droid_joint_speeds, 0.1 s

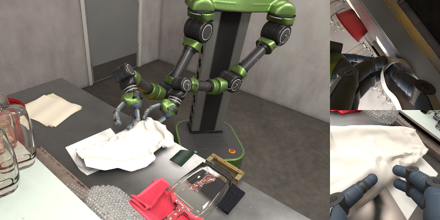R joints 53 26 104 54 -110 35, 566 -605 814, 84 -27 -48, -4 -90 43, 23, tips 0 -20 146, 12 20 146, -12 20 146. L joints -63 46 60 -23 -64 -23, 495 -514 789, 39 -89 -24, 49 42 -76, 0, tips 0 6 146, 12 -5 147, -12 -4 148. Torso joints 335. Camera 1350 -570 1403, -83 13 -55, 11 99 7

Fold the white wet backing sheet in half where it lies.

[0.01, -0.07, -0.08, -0.04, 0.09, -0.13, 0.82, 0.000, 0.000, 0.000, 0.000, 0.000, 0.000, 0.000, 0.000, 0.000, 0.00, 0.00, 0.00, 0.00, 0.00, 0.00, 1.00, 0.000, 0.000, 0.000, 0.000, 0.000, 0.000, 0.000, 0.000, 0.000, 0.000]
